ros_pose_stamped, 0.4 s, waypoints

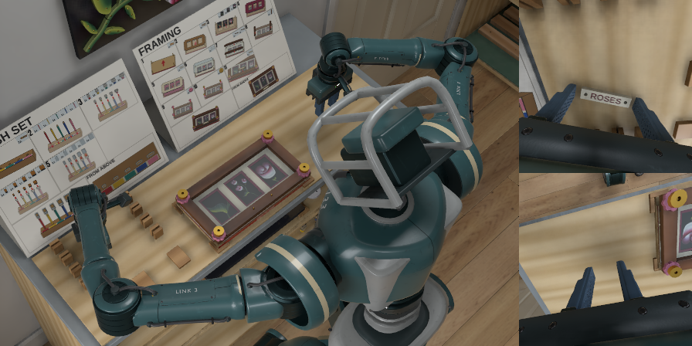R 397 -247 130, -1 0 -100, 1 100 0, 34. L 501 381 23, 0 0 -100, -95 32 0, 86. Base. Camera -326 693 1588, 39 -39 -83, -67 -74 3
right_pose: {position: {x: 0.3972, y: -0.2471, z: 0.1296}, orientation: {x: -0.005, y: -1.000, z: -0.001, w: 0.004}}
right_gripper: {position: 0.0342}
left_pose: {position: {x: 0.5013, y: 0.3813, z: 0.0232}, orientation: {x: -0.584, y: 0.812, z: 0.001, w: 0.001}}
left_gripper: {position: 0.0862}
base: {forward: 0.0000, left: 0.0000, turn_left: 0.000}

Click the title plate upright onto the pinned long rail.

right_pose: {position: {x: 0.3975, y: -0.2471, z: 0.1292}, orientation: {x: -0.005, y: -1.000, z: -0.001, w: 0.004}}
left_pose: {position: {x: 0.5003, y: 0.3823, z: 0.0230}, orientation: {x: -0.584, y: 0.812, z: 0.001, w: 0.001}}
left_gripper: {position: 0.0592}
base: {forward: 0.0000, left: 0.0001, turn_left: 0.000}
